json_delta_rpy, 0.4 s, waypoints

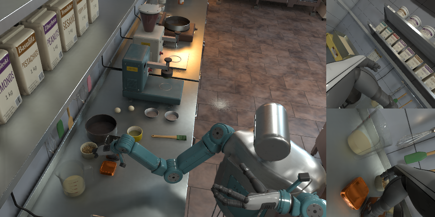R 482 -584 91, -24 -31 -92, 74 -67 3, 96, tips 16 -9 124, 21 103 125, 4 104 125. L 394 47 563, 7 -100 1, -99 -7 7, 96, tips 15 12 123, 21 -106 124, 4 -106 125. Camera 891 322 1227, -49 -60 -63, -81 59 7

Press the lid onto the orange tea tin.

{"right": {"position": {"x": 0.6, "y": 6.1, "z": -36.6}, "rotation": {"roll": 3.4, "pitch": -0.2, "yaw": -2.7}, "grip": 0.99, "thumb": {"thumb_x": 0.0, "thumb_y": 0.1, "thumb_z": 0.0}, "index": {"index_x": 0.0, "index_y": -0.2, "index_z": 0.1}, "middle": {"middle_x": 0.0, "middle_y": -0.2, "middle_z": 0.0}}, "left": {"position": {"x": -0.2, "y": -0.1, "z": 0.2}}}
